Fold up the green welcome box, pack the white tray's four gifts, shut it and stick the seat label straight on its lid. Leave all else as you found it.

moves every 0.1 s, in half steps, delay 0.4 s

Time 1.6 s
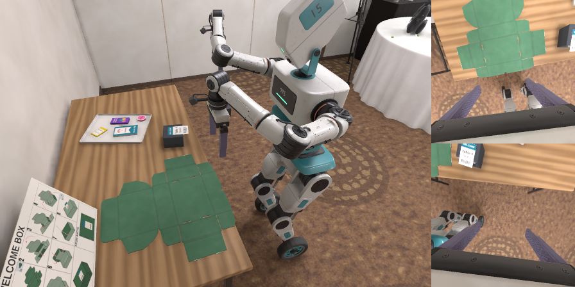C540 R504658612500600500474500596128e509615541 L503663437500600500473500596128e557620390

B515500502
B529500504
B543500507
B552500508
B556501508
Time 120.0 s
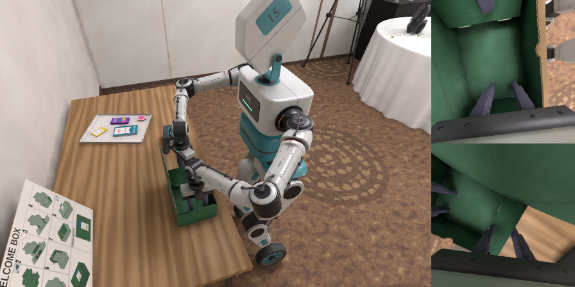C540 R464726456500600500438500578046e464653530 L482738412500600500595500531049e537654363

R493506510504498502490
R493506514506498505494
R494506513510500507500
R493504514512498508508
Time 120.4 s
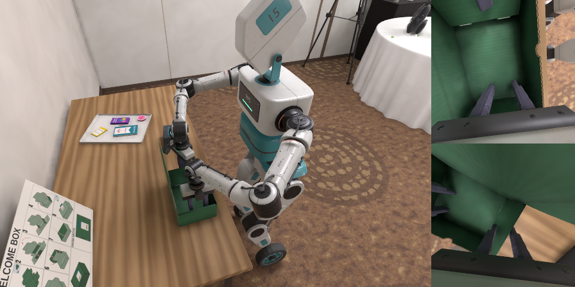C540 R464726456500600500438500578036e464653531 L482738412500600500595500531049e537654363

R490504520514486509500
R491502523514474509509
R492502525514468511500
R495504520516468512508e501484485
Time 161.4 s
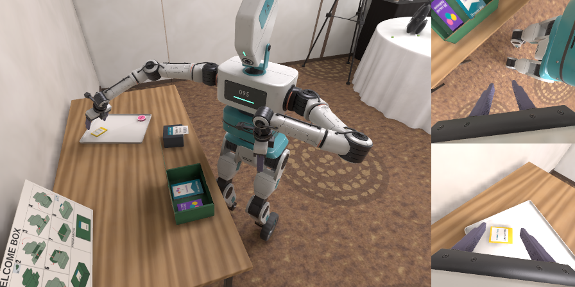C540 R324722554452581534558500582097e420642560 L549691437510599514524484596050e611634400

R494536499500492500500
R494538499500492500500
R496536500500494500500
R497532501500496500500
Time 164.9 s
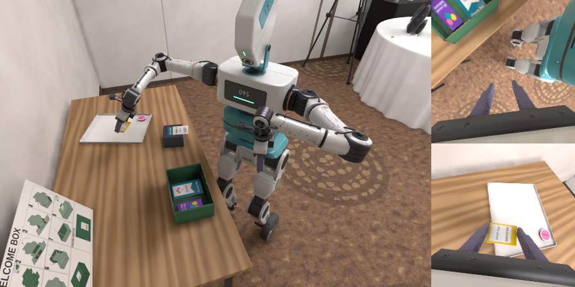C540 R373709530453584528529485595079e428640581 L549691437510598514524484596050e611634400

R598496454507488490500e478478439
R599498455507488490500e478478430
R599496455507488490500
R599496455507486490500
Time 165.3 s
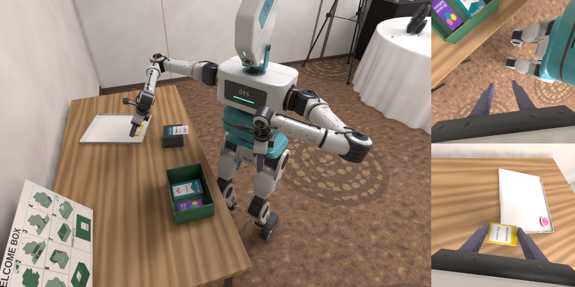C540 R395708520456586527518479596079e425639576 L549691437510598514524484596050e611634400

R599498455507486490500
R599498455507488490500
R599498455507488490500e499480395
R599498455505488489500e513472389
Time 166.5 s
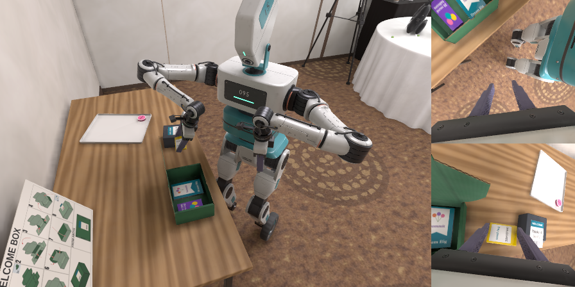C540 R456705486461589523485469594079e426623514 L549691437510598514524484596050e611635400

R515514390471490515500
R514512407476490513500
R511510430482492509500
R506506461489494504500
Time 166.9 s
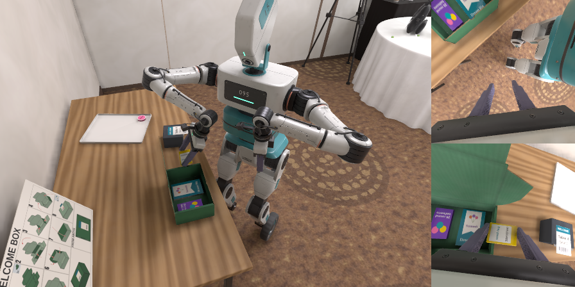C540 R463709462452587504479484596079e436624497 L549691437510598514524484596050e611635400

hold
R501502498
hold
R500506500
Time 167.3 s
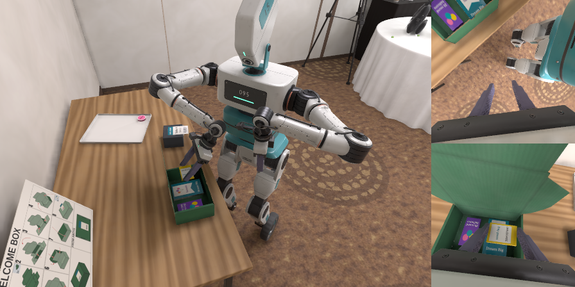C540 R465711442443581486474498596079e444627487 L549691437510599514524484596050e611635400

R500536500
R500570500e512536484
R501584498
R503580499
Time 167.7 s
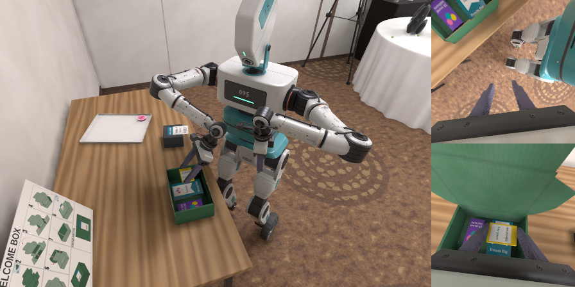C540 R466711440444581484472500596079e445627487 L549691437510598514524484596050e611635400

R502558501498500499500
R499534502498500499514
R500516500500500500512
hold
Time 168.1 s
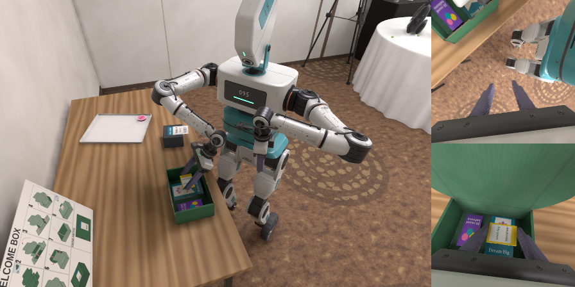C540 R466724440443581484472499596079e447634484 L549691437510598514524484596050e611635400

hold
hold
hold
hold
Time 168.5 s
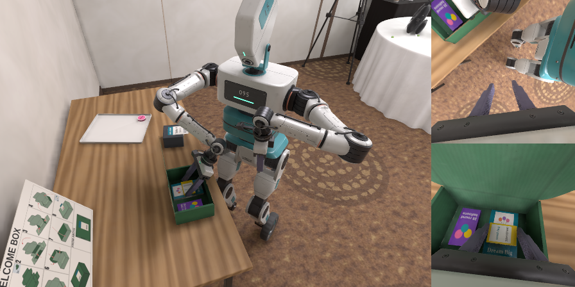C540 R466733440443581484473500596080e448641483 L549691437510599514524484596050e611635400

hold
R500472500
R499440502e489456510
R498416508502502496500e485440517
R498408519503504493496e475438530
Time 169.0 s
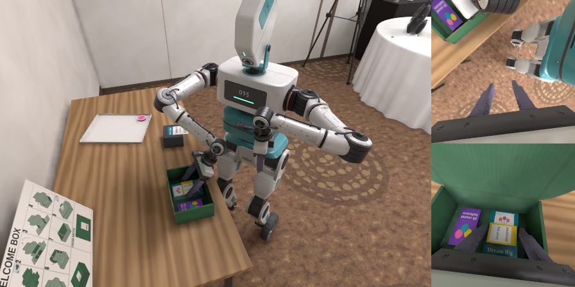C540 R466733440443581484473500596091e448641483 L549691437510598514524484596050e611635400

R493424548509508486500
R489450574513514477493
R486474589516516472500
R486488593518516471496
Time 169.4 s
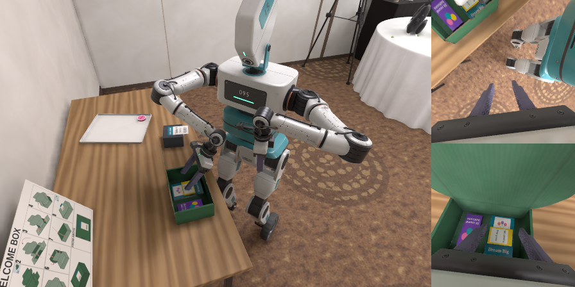C540 R466719442445582485473500596091e445633485 L549691437510598514524484596050e611635400

R487494596518518471500
R489494597519518469497
R486494598519518469500e462506597
R482494598517518473500
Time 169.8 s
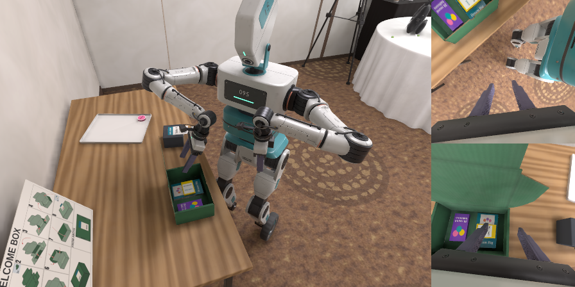C540 R463709458459591497482495598080e434625499 L549691437510598514524484596050e611635400

R472496600514522480500
R459498600509524486500
R443500590505524494500
R430502582502526501500
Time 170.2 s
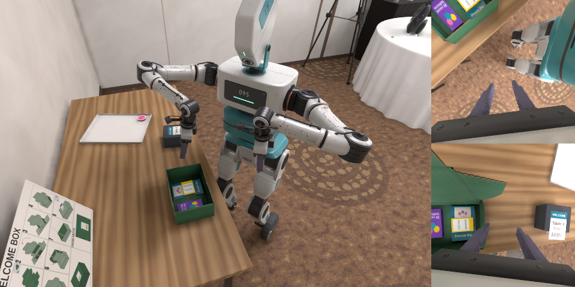C540 R460707479482597513493485599077e423626521 L549691437510598514524484596050e611635400

R423504576499526506500
R423506578498524508500
R425506582498524508500
R432504585498526508500
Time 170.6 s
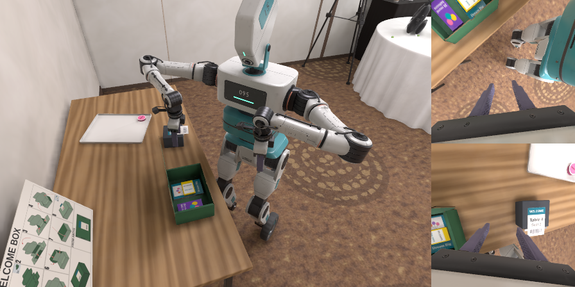C540 R450706500494598520509481598077e419631549 L549691437510598514524484596050e611635400

R441504591498526508500
R444504593498524508500
R441504591500524509500e566534576
R433504588501526507500e560532560
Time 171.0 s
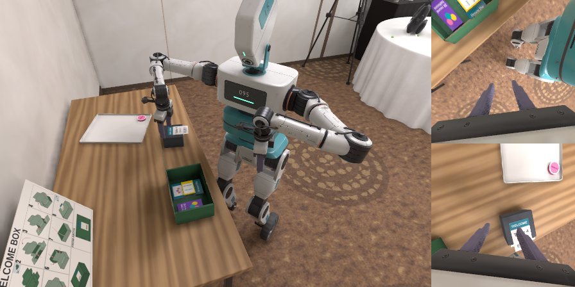C540 R434708518493598519528484595077e426638576 L549691437510598514524484596050e611635400

R430504586499526506500e555526547
R430506586498526508500e553508543
R430504586498526508500e545500535
R430502586498526508500
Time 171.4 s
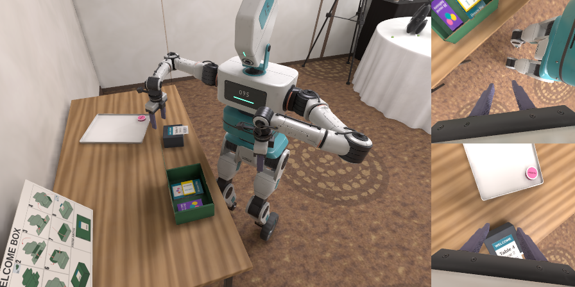C540 R421708538492598518547488588077e440646598 L549691437510598514524484596050e611635400

R428504585500524509500
R428504585500524509500
R428504585498526508500e511508505
R431508584498526508500
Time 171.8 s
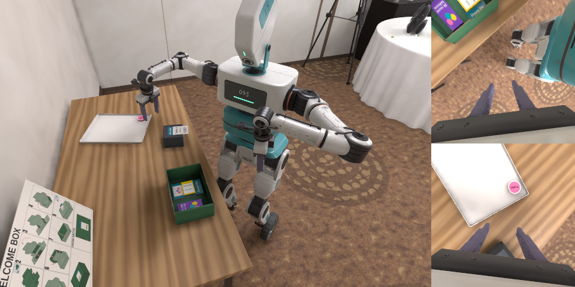C540 R406709557492598517564492577077e452649607 L549691437510598514524484596050e611635400

R436524578498524508500
R444542566499520506500
R463554540500512504500
R485556513e495512496
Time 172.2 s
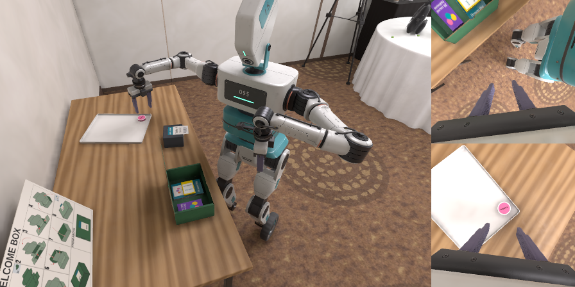C540 R391711576491598517578496563077e457650610 L549691437510598514524484596050e611634400

R496536500e501512498
Re502502501
hold
hold
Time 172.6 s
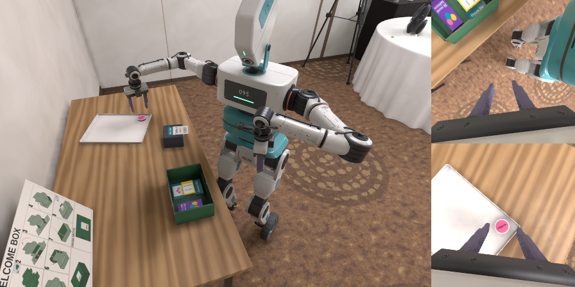C540 R382721588490598517585499552077e456650609 L549691437510598514524484596050e611634400

hold
hold
R500508500500508500496
R498518499500516500491
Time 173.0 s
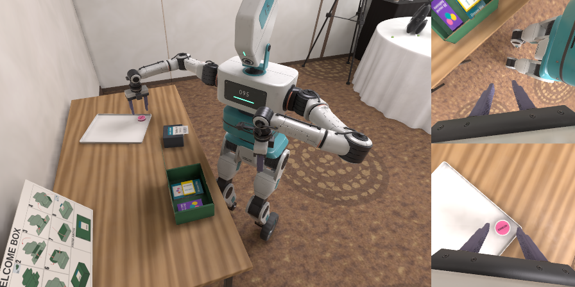C540 R381723588489598518585500553077e456651609 L549691437510598514524484596050e611635400

R497526501500522500500
R497530501500524500496
R500536500500518500500
R500540500499510502500
R499534502
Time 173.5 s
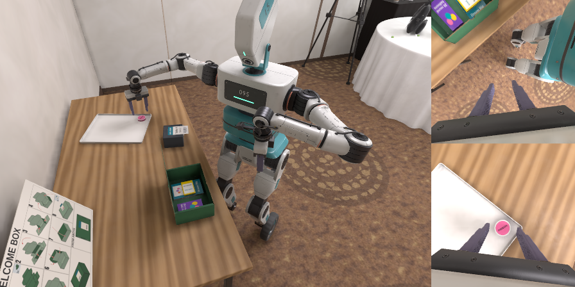C540 R381725588490598518588500547071e455651609 L549691437510598514524484596050e611635400

R500526500
R500514500
R500504500
hold
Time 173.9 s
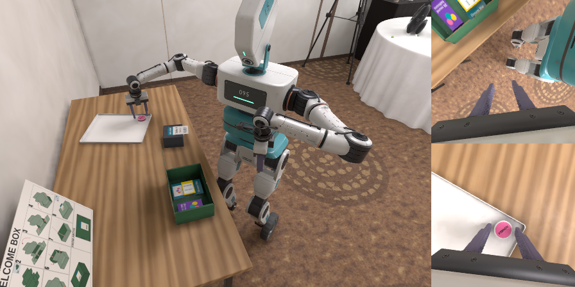C540 R381733588493598519594500535067e452651607 L549691437510598514524484596050e611635400

R502500501500500500470
hold
R500500500
hold
hold
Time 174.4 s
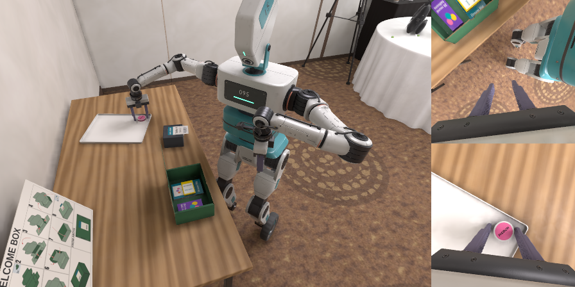C540 R381737588492598519594500535067e451651606 L549691437510598514524484596050e611635400

hold
hold
hold
R500472500e505506503
R501440498
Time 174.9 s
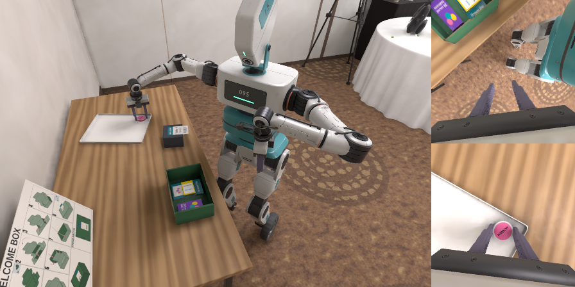C540 R381737588492598519594500535055e452651606 L549691437510598514524484596050e611635400

R505416494501498498500
R511408486503496499500
R529422463502488496500
R549446439503478495500e506498505
R561470423503474493500e500502500
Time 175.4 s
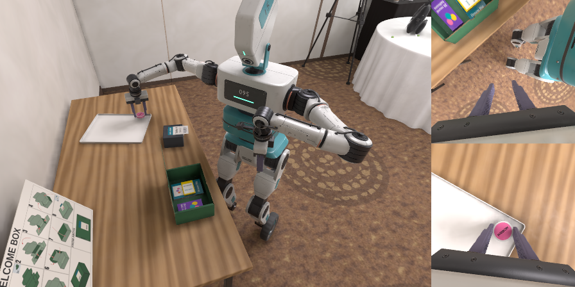C540 R381728588492598519594501535055e453651607 L549691437510598514524484596050e611634400

R567486417504472491500e495500497
R568494415503470490500e486498491
R570496414502470492500
R568496413502472492500
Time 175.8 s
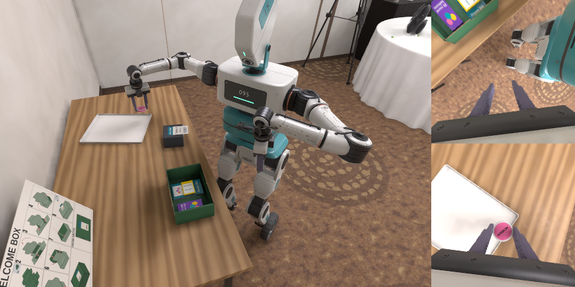C540 R389713578492598520589498546055e455650609 L549691437510598514524484596050e611635400

R568496413502472492500
R568496413500470491500
R569494416503470490500e452492461
R569494416503470490500
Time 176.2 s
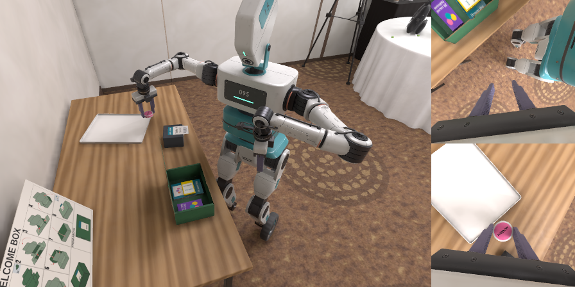C540 R404711559492597521576493564055e453649607 L549691437510598514524484596050e611635400

R567494412502470492500
R565496411502472492500
R561496410502472492500
R561494410502472492500
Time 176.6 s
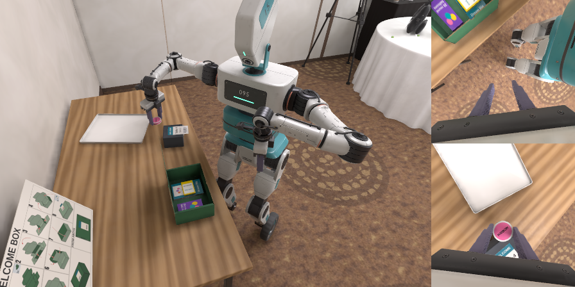C540 R419709540492597521559487580055e443646601 L549691437510598514524484596050e611635400

R565494411500470491500
R569494416500470491500e462466391
R574494420502472492500
R573494417501472494500
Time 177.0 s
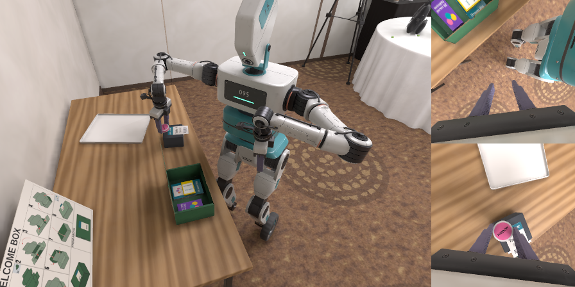C540 R432708521493597522539483590055e429640583 L549691437510599514524484596050e611635400

R570496414499472493500
R559498409498474495500
R548502401497478496500e514482383
R537506396494482499500 Le502494501
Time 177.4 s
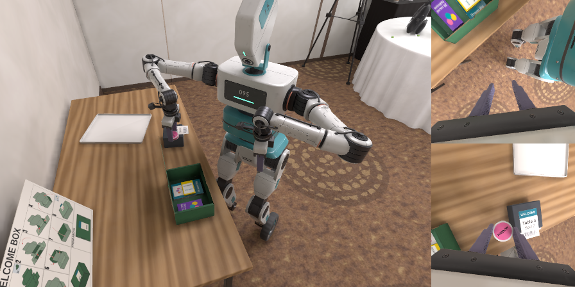C540 R448707503493597522517479596055e420633558 L549691437510599514524484596050e611635400

R528508391490484502500
R524508390488486503500
R522510391487488505500
R518510389487488505500
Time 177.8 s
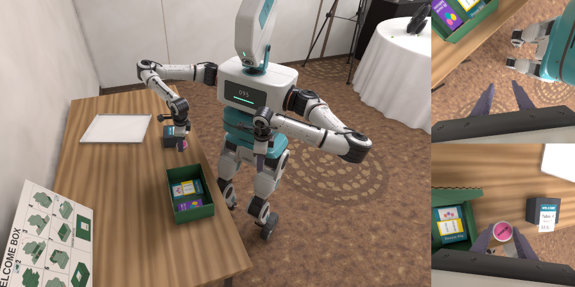C540 R460707482491598520499479598055e420629530 L549691437510598514524484596050e611635400

R518510389487486505500
R519510387487486505500
R521510388487488505500
R520508390487488505500
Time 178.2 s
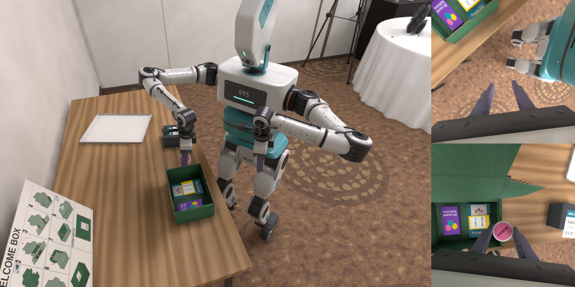C540 R465709458487598512489486598055e427629510 L549691437510599514524484596050e611634400

R517508391487488505500e555506442
R514508407488488506500
R510506427491490505500
R504504460
